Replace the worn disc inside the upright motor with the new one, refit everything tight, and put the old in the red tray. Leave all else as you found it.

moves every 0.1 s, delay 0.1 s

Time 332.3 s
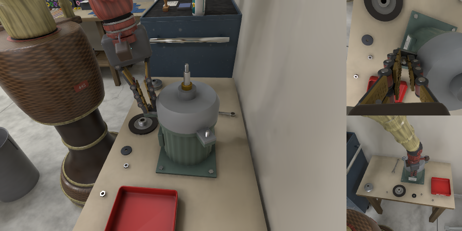C541 R477573349514599498598486513011e418421391

R497498500508554498500
R497498500508552499500
R497498500507541500500
R498498500505528501500
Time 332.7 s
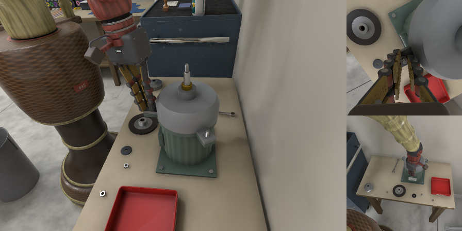C541 R477573349514599498580487442011e418420390

R498498500504521501500
R498498500503519502500
R498499501503519502500
R498499501503520502500
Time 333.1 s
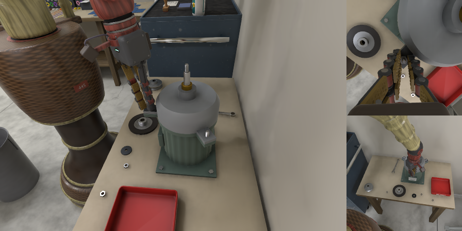C541 R477573349512599498559491420011e419420390

R498499501503520502500
R498499501503519502500
R498499501503519501500
R498499501503519500500
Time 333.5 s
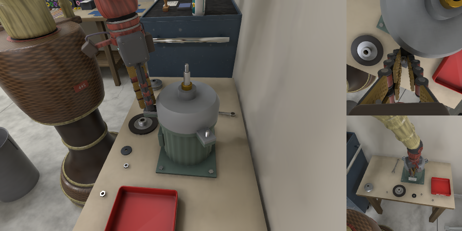C541 R477573349509600498535495406011e420421390

R498499501503519500500
R498499501503520500500
R498499501502520500500
R498499501502518500500
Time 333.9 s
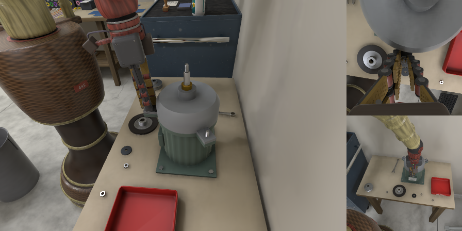C541 R477573349509600498507498400011e420421390

R498499501502511500500
hold
hold
R498499501501500500510
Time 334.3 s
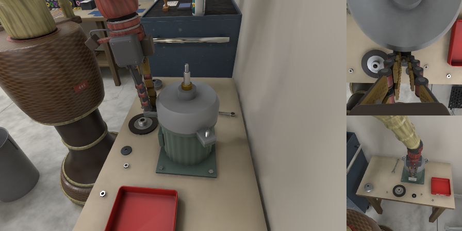C541 R477573349509600498494499400011e420421390

R498499501501500500508
hold
hold
hold
